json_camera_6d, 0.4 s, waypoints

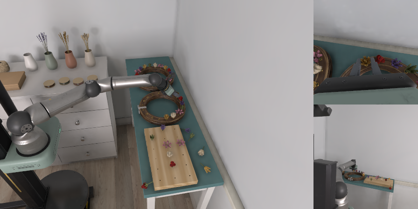R 128 -69 1378, 62 33 71, 44 61 -66, 28. Base. Camera 928, 2 -74 -67
{"arm": {"position": [0.128, -0.069, 1.378], "rotation": [0.652, -0.721, -0.234, 0.436, 0.609, -0.663], "gripper": 0.028}, "base": [0.000, 0.000, 0.000]}

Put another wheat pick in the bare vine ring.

{"arm": {"position": [0.128, -0.064, 1.382], "rotation": [0.653, -0.721, -0.234, 0.435, 0.609, -0.663], "gripper": 0.026}, "base": [0.000, 0.000, 0.000]}
